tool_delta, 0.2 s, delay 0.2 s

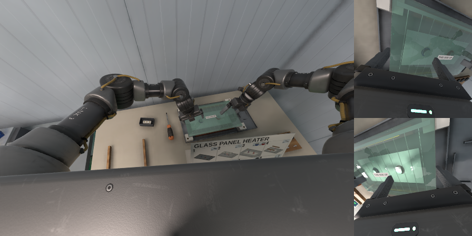R 338 649 408, -33 94 -7, 92 33 21, 110. L 101 651 357, 31 95 8, 93 -32 20, 110. Base. Camera 1552, 0 87 49, 100 0 0

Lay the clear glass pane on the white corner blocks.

R501493503502500499499 L498505501498500500500 B500500500
